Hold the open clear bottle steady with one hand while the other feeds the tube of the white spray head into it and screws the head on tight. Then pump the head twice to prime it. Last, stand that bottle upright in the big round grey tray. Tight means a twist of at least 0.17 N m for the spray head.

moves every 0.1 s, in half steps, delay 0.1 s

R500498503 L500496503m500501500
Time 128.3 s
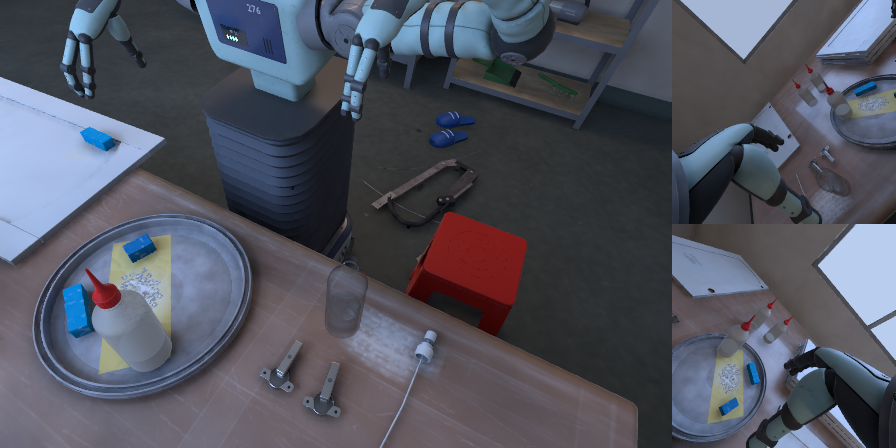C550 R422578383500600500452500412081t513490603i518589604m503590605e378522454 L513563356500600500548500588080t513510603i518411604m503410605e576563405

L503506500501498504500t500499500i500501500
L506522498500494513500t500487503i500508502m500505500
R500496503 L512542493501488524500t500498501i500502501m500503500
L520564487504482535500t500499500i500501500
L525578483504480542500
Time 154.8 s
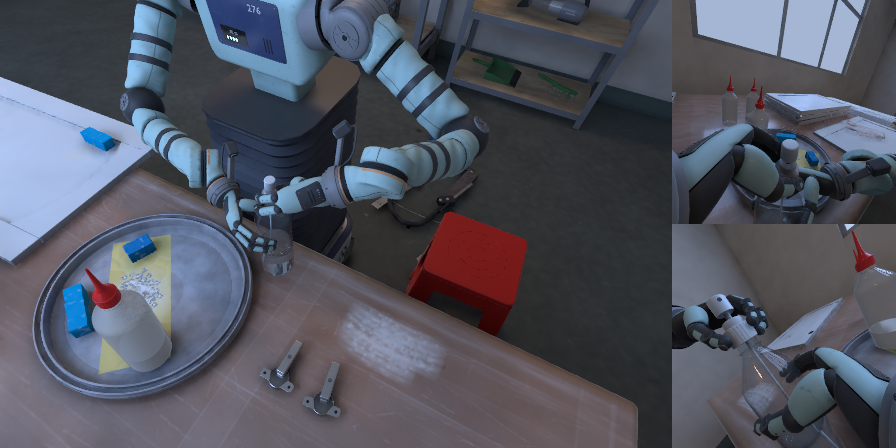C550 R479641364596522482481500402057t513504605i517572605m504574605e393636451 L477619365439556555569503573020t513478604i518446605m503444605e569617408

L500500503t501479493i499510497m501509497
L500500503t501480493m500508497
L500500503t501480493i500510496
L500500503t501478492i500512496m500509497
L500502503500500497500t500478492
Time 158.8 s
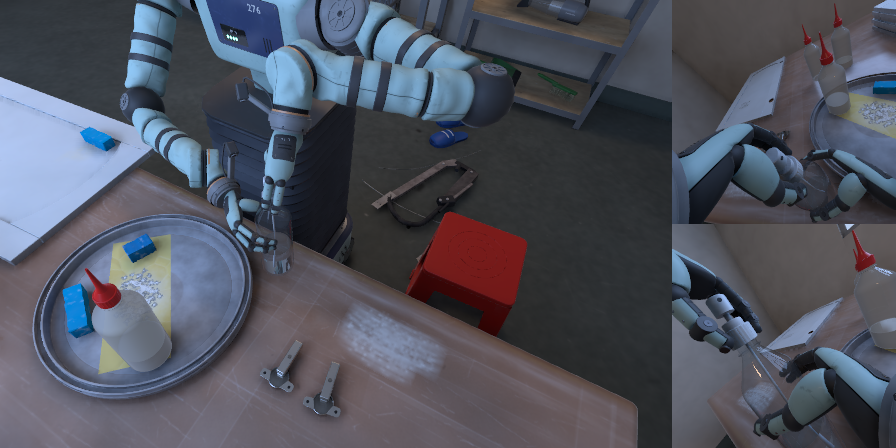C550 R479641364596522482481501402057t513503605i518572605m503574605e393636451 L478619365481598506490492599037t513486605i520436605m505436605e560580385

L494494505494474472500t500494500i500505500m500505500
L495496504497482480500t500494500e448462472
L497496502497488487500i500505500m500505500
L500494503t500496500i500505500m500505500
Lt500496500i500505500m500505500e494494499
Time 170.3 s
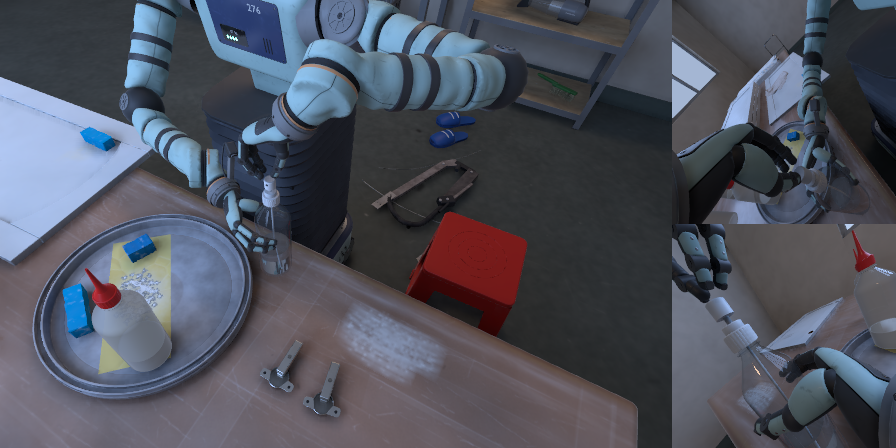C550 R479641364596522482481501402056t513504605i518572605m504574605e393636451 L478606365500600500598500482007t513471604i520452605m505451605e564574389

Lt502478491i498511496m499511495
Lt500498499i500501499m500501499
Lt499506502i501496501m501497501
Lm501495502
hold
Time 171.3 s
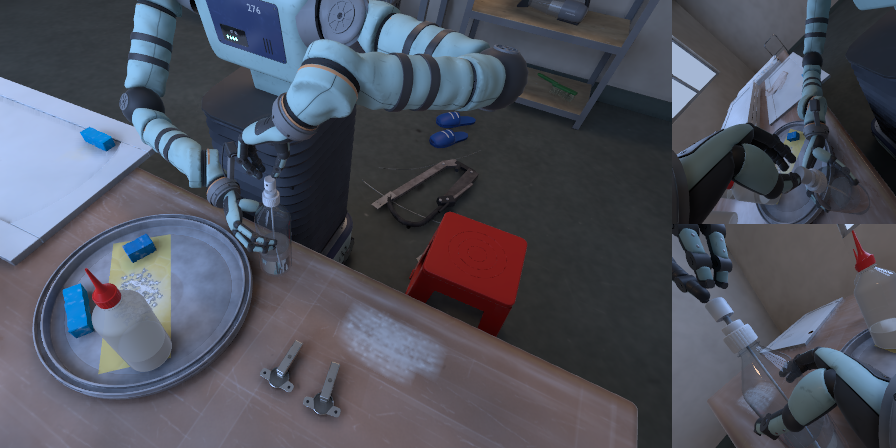C550 R479641364596522482481501402056t513504605i518572605m504574605e393636451 L478606365500600500598500482015t512475604i520447605m505447605e564575389

hold
Lm500497500
hold
hold
L500498503
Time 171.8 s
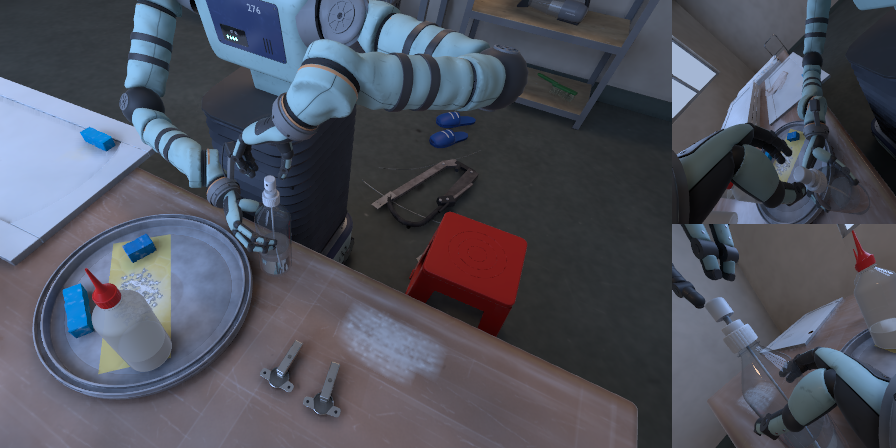C550 R479641364596522482481501402056t513504605i518572605m504574605e393636451 L478606365500600500598500482034t512484604i520437605m505437605e564575389

L500510503
L501526504
L500542507
L499552506t501498500i500502500m500502500
L501544504t501496500i500504500m500505500
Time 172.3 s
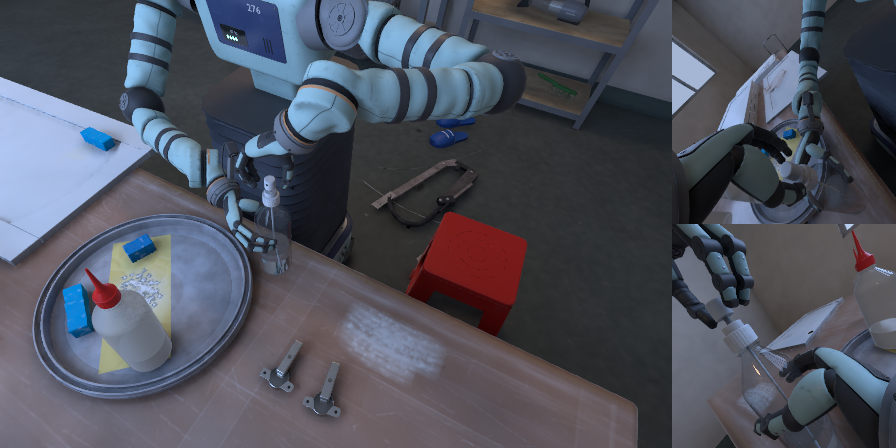C550 R479641364596522482481501402056t513504605i518572605m504574605e393636451 L478613365500600500598500482034t512484604i520437605m505437605e565577389

L501528504
L501512504t500496500i500504500m500505500
Lt500497500i500504500m500505500
Lt500497500i500504500m500499500
Lt500502500i500504500m500499500
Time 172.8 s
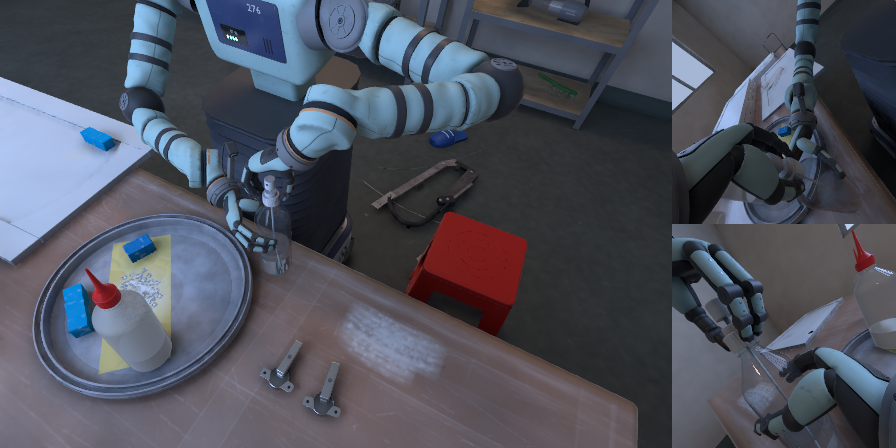C550 R479641364596522482481501402056t513504605i518572605m504574605e393636451 L478619366500600500598500482025t513481604i520443605m505443605e566580390

Li500504500
Lt500494499i499502500m500504499
Lt502480495i498507498m499510497
Lt502478494i498508497m499510496
L500498503500504500500t502481495
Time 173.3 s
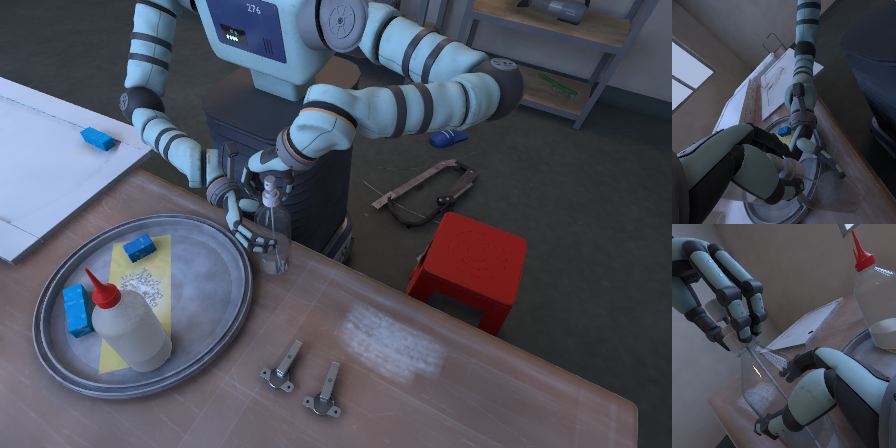C550 R479641364596522482481501402056t513504605i518572605m504574605e393636451 L478619366500600500598500482022t513479604i520445605m505443605e566580390

L500498503500524500500t502479493i499511496m500511496
L502496503500544500500t502477492i499512496m500511496
Rt502521499 L501498502500550500500t501475491i499513496m500512496
L501498502500548500500t499473490i498514495m500513495
L502498503500538500500t499471488i497515495m500515494
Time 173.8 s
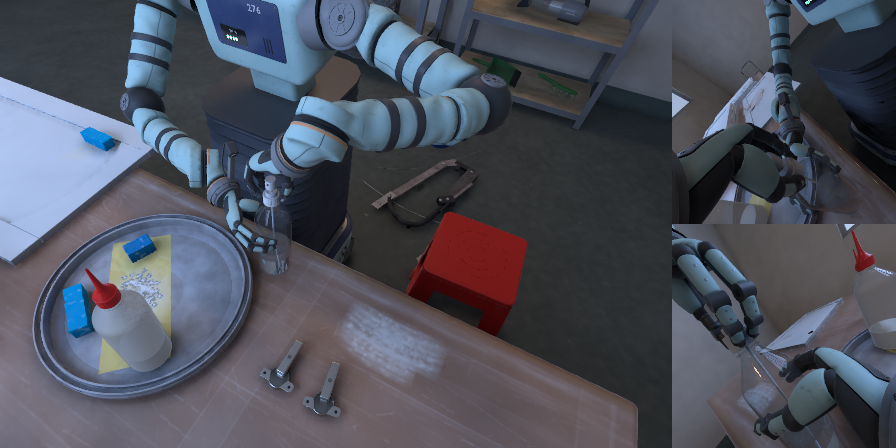C550 R479641364596522482481501402056t513504605i518572605m504574605e393636451 L479619365500600500588500452019t516477604i521446605m504444605e562585386

L501498504500528500500t498468486i497517494m500516493
L501498504500516500500t496468485
Li498517493m501515493
Lt494469486
hold
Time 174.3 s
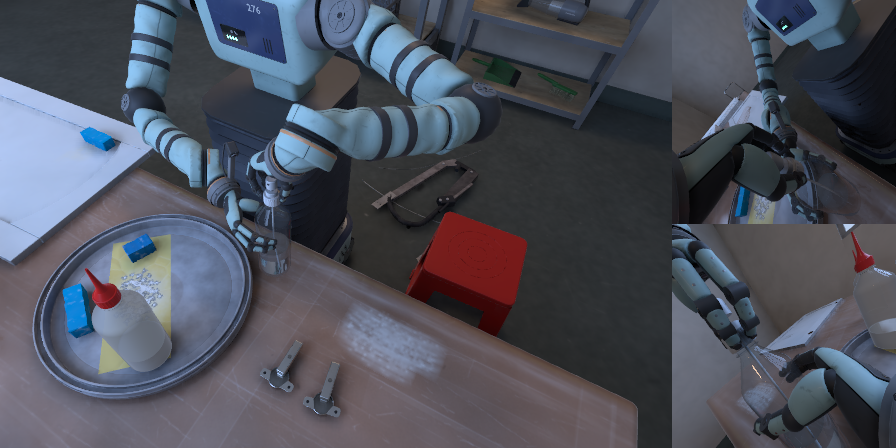C550 R479641364596522481481500402056t513504605i518572605m504573605e394636451 L479619366499600501578501437018t519476604i520446605m503445604e558587383

Lt495476491i498513496m501512495
Lt497491498i499504499m501504499
Lt500501500i500499500m500499500
L500498503i500499500
Lt500501500i500498500m500498500
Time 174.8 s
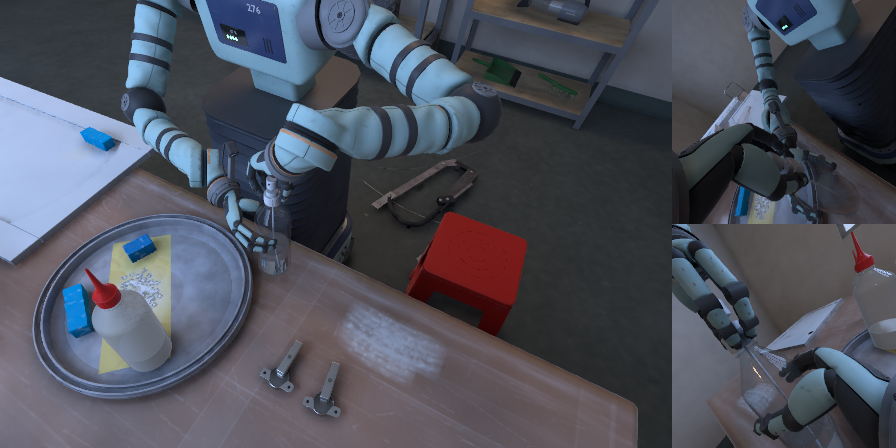C550 R479641364596522481481500402056t513504605i518572605m504574605e393636451 L479619366500600501578501437021t520478604i520444605m503444605e558587383

Lt499502500i500498500m500498500
Lt498505500i500495500m500494500
Lt495506500m501493500
Lt495504500m502496500
Lt496501500i500498500
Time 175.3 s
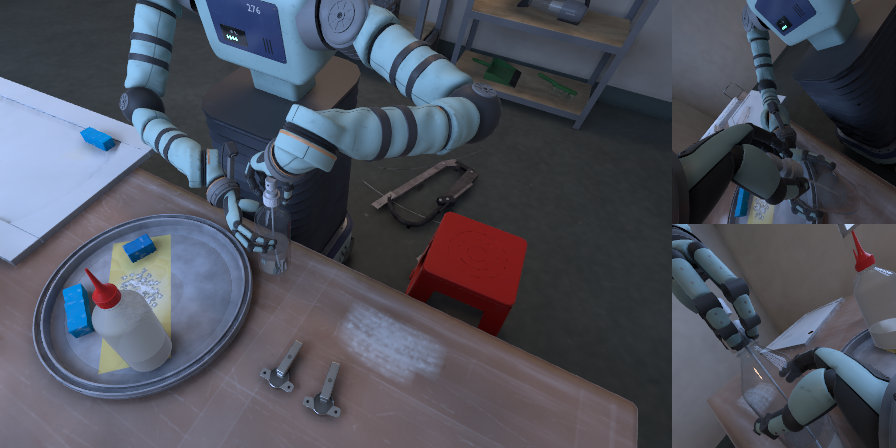C550 R479641364596522482481501402056t513504605i518572605m504574605e393636451 L479620366500600501578501437032t517483604i520439605m503438605e558587383

Lt497500500
hold
hold
L500488503499492498500t499497500i500501500
L498478501499484498500t500487498i500506499m500505499
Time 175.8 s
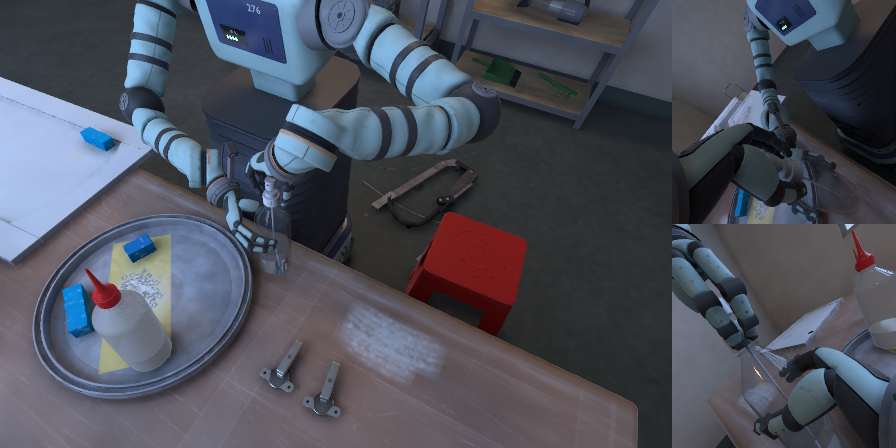C550 R479641364596522482481501402056t513504605i518572605m504573605e393636451 L479619366500600501578500438033t513484604i520438605m505438605e558587383

L497466502500472500500t500497500i500502500m500501500
L497456502498464501500t501487497i500507499m500507499
Rm499493500 L498452501498462501500t500505501i500498501m500499501
L497454502501462502500
L497464502501470502500
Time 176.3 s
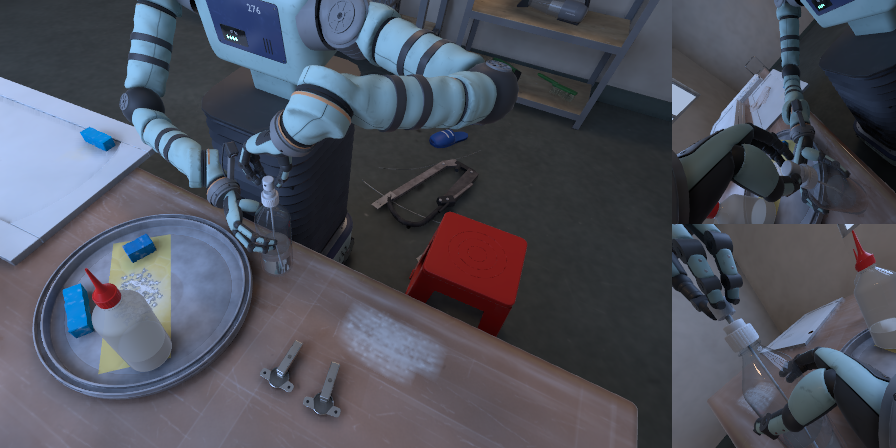C550 R479641364596522482481501402056t513504605i518572605m504574605e393636451 L478609365500600500593500464021t513476603i520442605m505442605e562579386

L498476501500482500500t500499500i500503500m500503500
L500488503500492500500t500491500i500510500m500509500
L498494504t500489500i500512500m500512500
Lt500492498i500505498m500504498
Lt499500500i500503499m500501500
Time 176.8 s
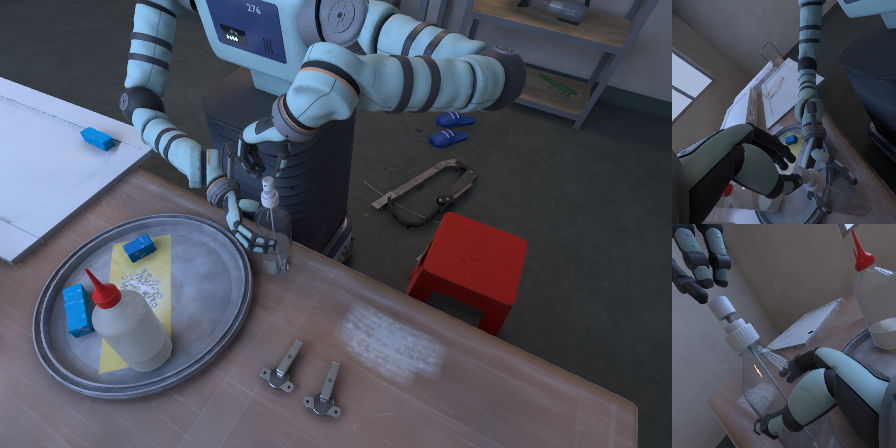C550 R479641364596522482481501402056t513504605i518572605m503574605e393636451 L478605365500600500597500476010t513472604i520450606m505449605e564575388

Lt500498500i500502500m500503500
Lt501490497i499507499m500506499
Lt500500501i500501500m500501500
Lt500499500i500501500m500501500
Lt501489496i499505498m500506498
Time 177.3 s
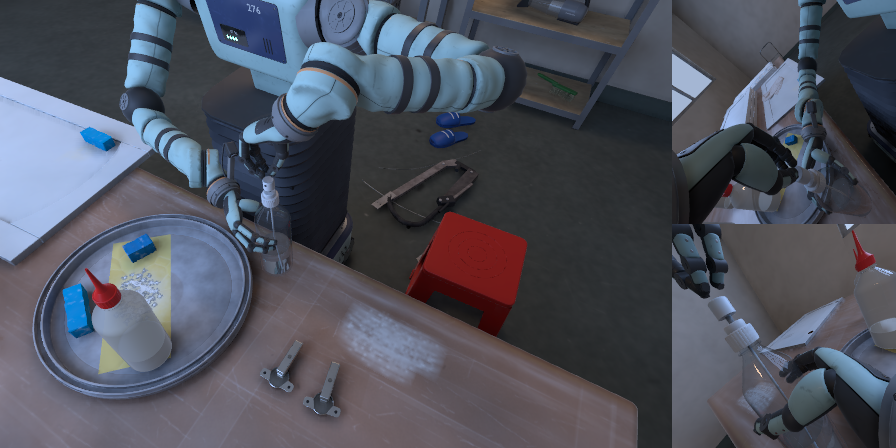C550 R479641364596522482481501402056t513504605i518572605m503574605e393636451 L478605365500600500597500476002t513467603i519454605m505452604e564575388

Lt500501501i500499501m500501501
Lt500494498i500503499m500502499
Lt499506502i501497501m500497501
hold
Rt500520499m501492499
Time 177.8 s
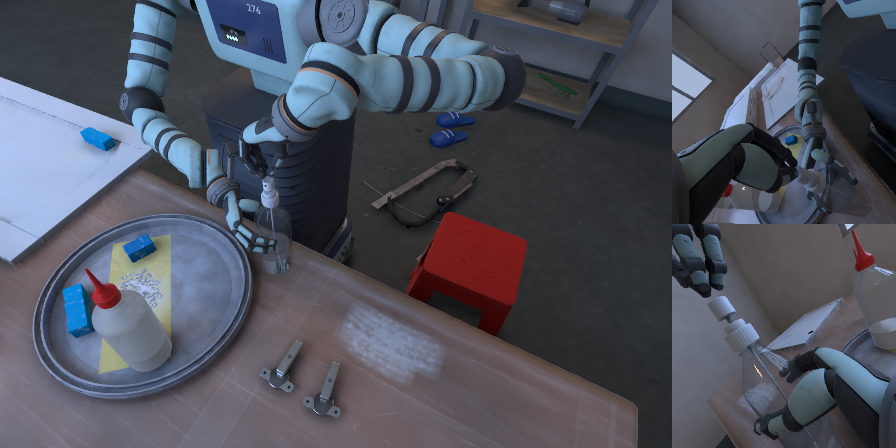C550 R479641364596522482481501402056t513504605i518572605m503574605e393636451 L478606365500600500597501476000t513466603i520454605m505454604e564575388

L500498503
L501502502
L501506502
L500510503
L501514504
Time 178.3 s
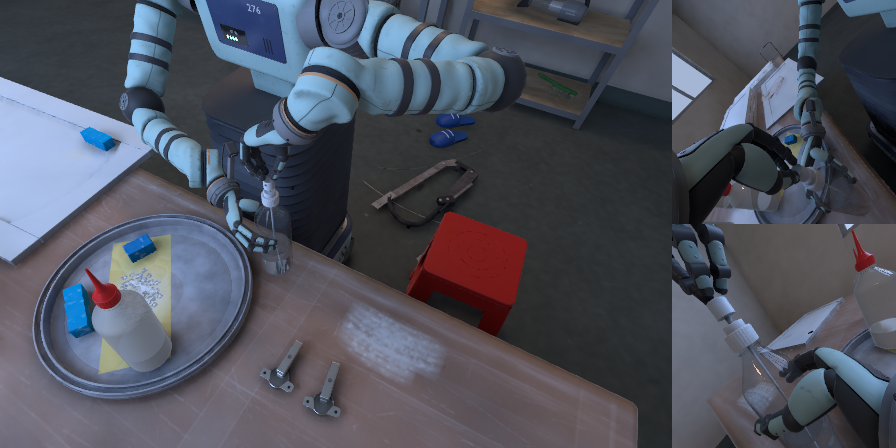C550 R479641364596522482481501402056t513504605i518572605m504573605e393636451 L478607365499600500597501476004t512469604i520452605m505452605e564575389

L501516504
L501518502m500498502
L501520502t501500500
L501522502m501497503
hold
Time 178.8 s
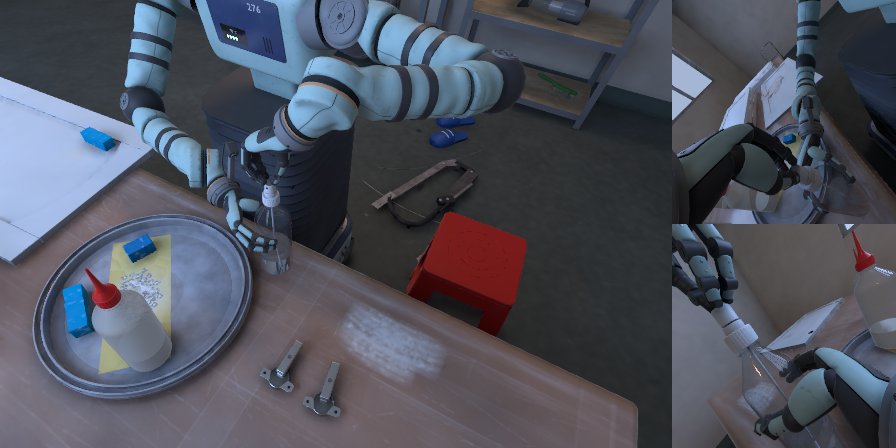C550 R479641364596522482481501402056t512504605i518572605m504574605e393636451 L478610365499600500597501476004t512470604i520452605m505454603e565577389

Lt501499500m501496504
Lm501494505
hold
L503516500m501492506
L503506500m501491507
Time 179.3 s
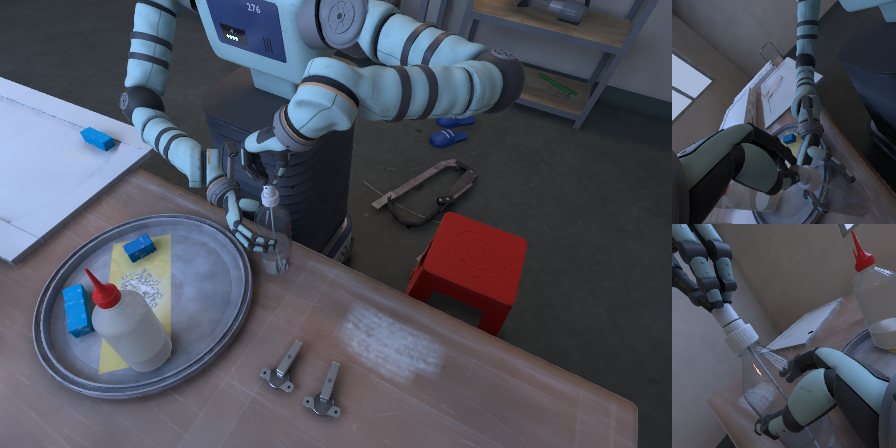C550 R479641364596522482481501402056t512504605i518572605m504574605e393635450 L478610365499600500597501476002t512469604i520452605m505456602e565577389

L503496500t502500501m501490507
L501488502m501489507
L501484504t501500501m500489506
L501486504t499500500m500489504
L500492503
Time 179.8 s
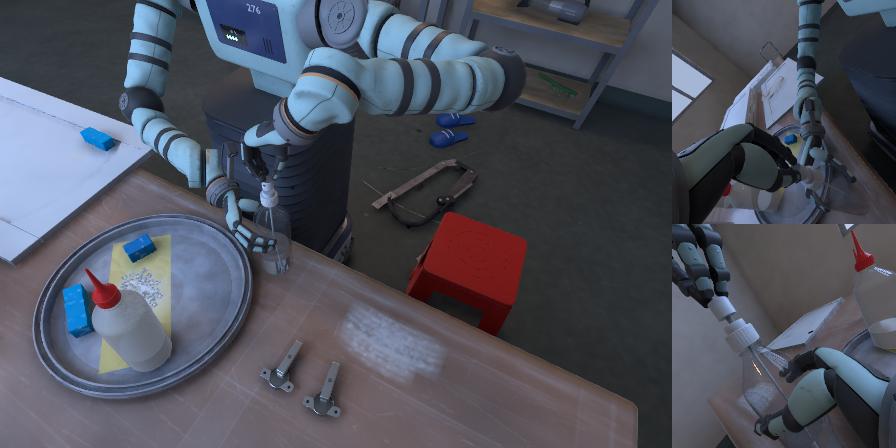C550 R478641364596522482481501402056t512504605i518572605m504573605e393636451 L478606365499600500597501476005t514469605i520452605m505451608e564575389

L500498503m500497500
L500502503m500505497
Rt502521499 L498506504m500507496
L498512504m500506497
L500516503
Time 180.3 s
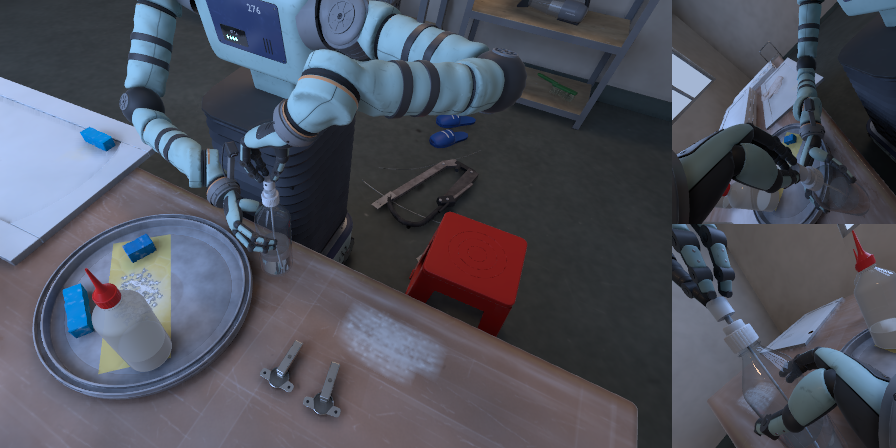C550 R479641364596522482481501402056t512504605i518572605m504573605e393636451 L478608365500600500597501476005t513469605i520452605m506450606e564576389

L501518502m500503499
L501518502
L501520502t500500499
L501518502m500504498
hold
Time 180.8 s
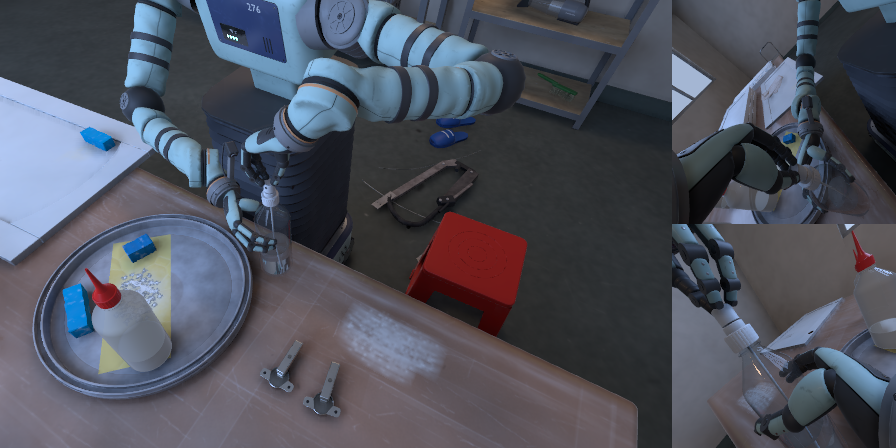C550 R479641364596522482481501402056t512504605i518572605m504574605e393636451 L478610365499600500597501476005t512470604i520453605m506450606e564577389

hold
Lt501495498i499502499m499505498
L503512500t502485495i499506498m499508496
L503500500t503476490i498511496m499513494
L503482500t504473487i497513494m499514492
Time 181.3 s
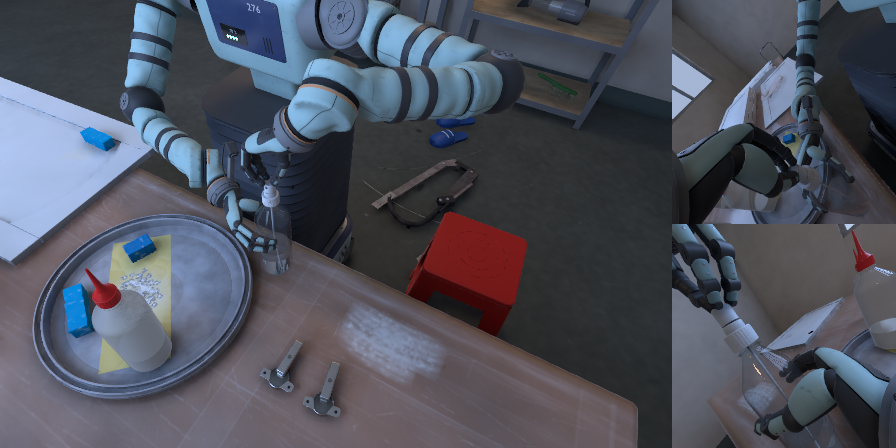C550 R479641364596522482481501402056t513504605i518572605m504574605e393636450 L478610365499600500597501476003t512468603i520453605m505451605e564577389

L506462501499498498500t502485494i498504498m500506496
L516446501499492498500t501507500i501489500m501490499
L545444496500480500500t500530504i502479502m501476503
L574454491501472502500t500531504m501475503
L580466489500470500500i500484500e519348604
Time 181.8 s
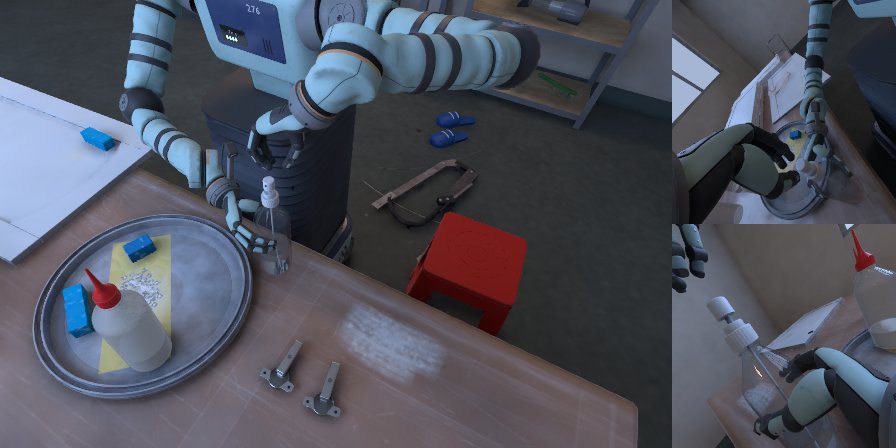C550 R478641364596522482481501402056t513504605i518572605m504573605e393636451 L486599363499600500599501486023t513477604i521441606m505440605e568568394

L576470487499468498500t500510500e504382590
R497486502 L579466485499466498500e518456572
R498470501 L586466484499466498500e526494561
R494448499 L589468485502466499500e524502555
R485424497500502500500 L583470487502468499500e517502545
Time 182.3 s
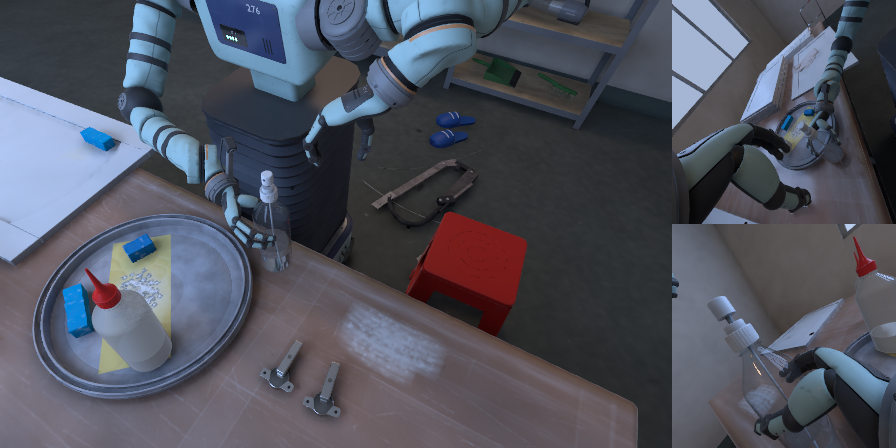C550 R478637364596522482481501402056t513504605i518572605m504573605e392635450 L508590358499600500598501518050t513492605i520430605m505429605e573544418

R458430492500508500500 L564474491500474497500e512502531
R425456484499514498500 L542482496500482497500e508502517
R407478478499516498500 L522490499500490497500e502502506
R402490474500516500500 L506494501
R403502476502516499500
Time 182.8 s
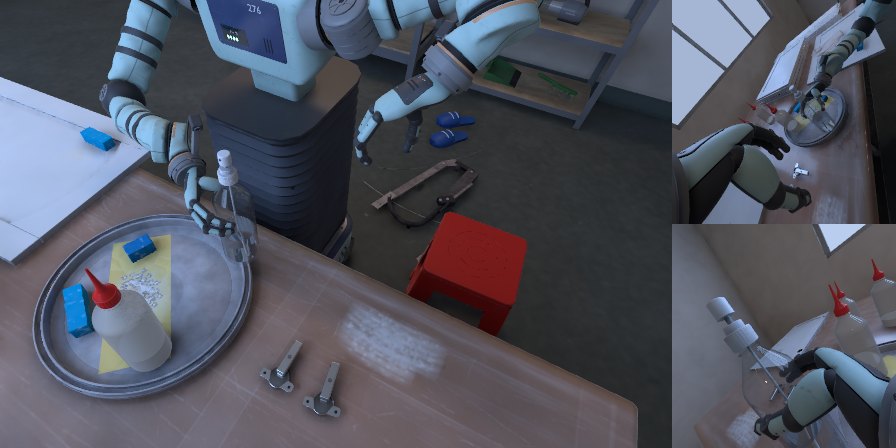C550 R461625359593522472471501404056t513504605i518572605m504573605e384632450 L522586356499600500593501536050t513492605i520429605m505429605e577544427

R406510476499516498500
R432530484499512498500
R465552494500506500500e507520520
R487554500
R497540502500502500500
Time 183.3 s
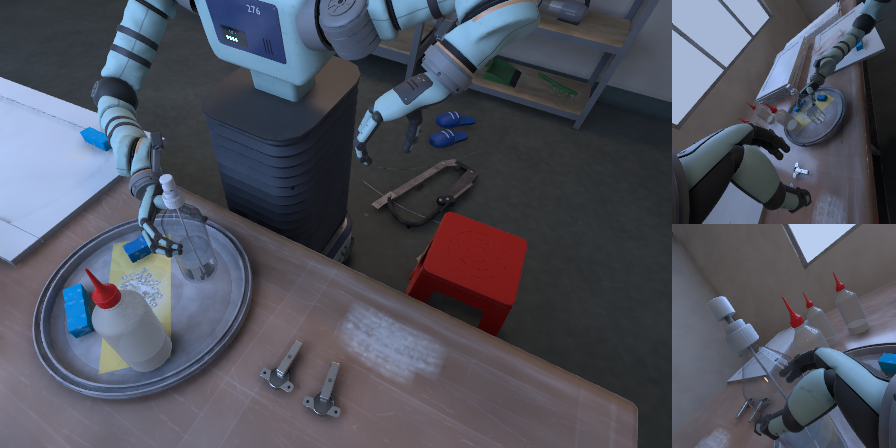C550 R443634354590522463462501408056t513504605i518572605m504574605e377633455 L522586356500600500593500536050t513492605i520429605m505429605e576544427

R501526504
R500516503
R500506503
R500500503
hold
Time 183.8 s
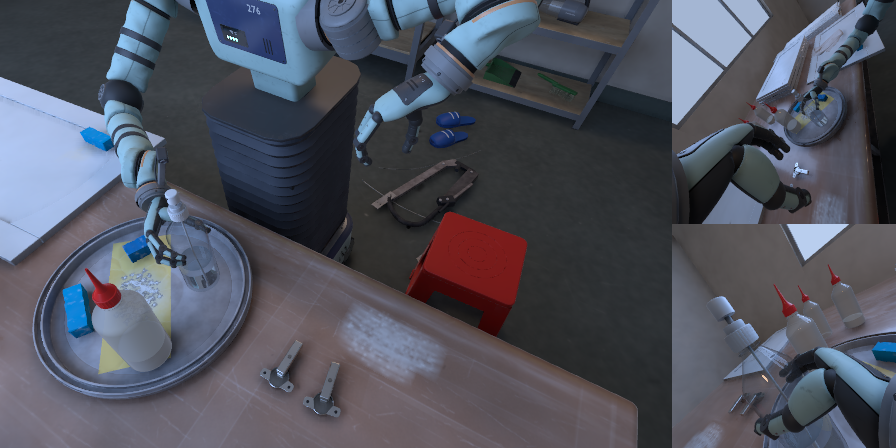C550 R443640353590522462461501408056t513504605i518572605m504573605e379635457 L522586356500600500593500536050t513492605i520429605m505429605e576544427

hold
Rt501515500i499489499m499495499
Rt500504500i500497500m500498500
Rt500499500i500501500m500501500
Rt500499500i500501500m500501500
